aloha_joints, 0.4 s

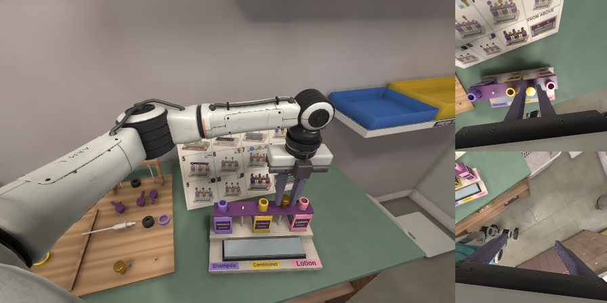R joints 17 116 10 112 -55 104 -155, 297 -412 386, 0 0 -100, 0 -100 0, 128. L joints 83 14 -81 77 82 -96 90, 512 44 160, 0 0 -100, 47 -88 0, 29. Torso joints 398. Base. Head 26 38. Camera 148 38 579, 71 34 -62, 44 -90 0
[1.457, 0.246, -1.409, 1.341, 1.430, -1.678, 1.566, 0.22, 0.295, 2.027, 0.171, 1.955, -0.963, 1.815, -2.710, 1.00, 0.398, 0.000, 0.000, 0.000, 0.453, 0.663]

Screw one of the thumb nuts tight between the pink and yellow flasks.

[1.413, 0.242, -1.354, 1.342, 1.379, -1.707, 2.426, 0.22, 0.299, 2.020, 0.163, 1.962, -0.970, 1.812, -2.707, 1.00, 0.401, 0.000, 0.000, 0.000, 0.452, 0.663]
